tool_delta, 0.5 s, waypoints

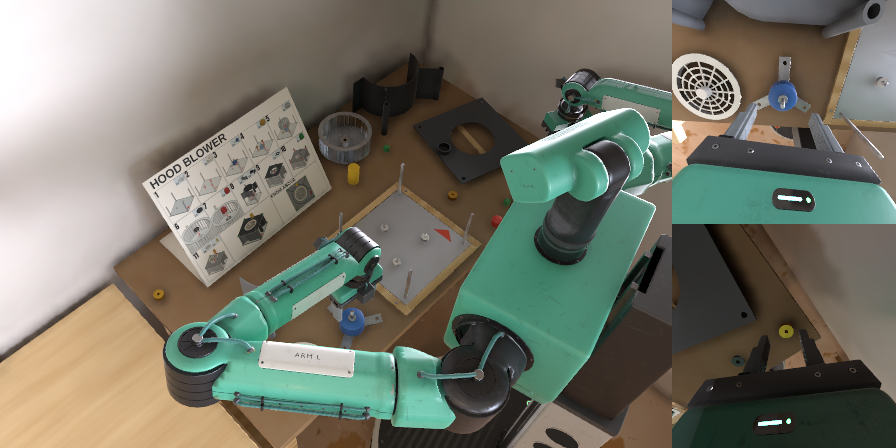R 594 1226 1131, 0 100 0, 96 -1 29, 44. L 38 1173 624, 0 100 0, 79 0 62, 78. Base. Camera 1277, 0 81 58, 100 0 0

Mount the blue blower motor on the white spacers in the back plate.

R500500500 L501498579500500499500 B500500500
